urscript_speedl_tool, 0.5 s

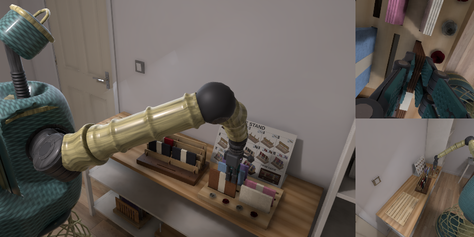R 283 826 1013, 0 100 0, -56 0 -83, 12. Base. Camera 1744, 1 45 89, 100 -3 0

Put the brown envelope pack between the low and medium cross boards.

speedl(in_tool([0.001, 0.000, -0.033, 0.00, 0.00, 0.00]), a=5)
rq_move(255)
set_base([0.000, 0.000, 0.000])
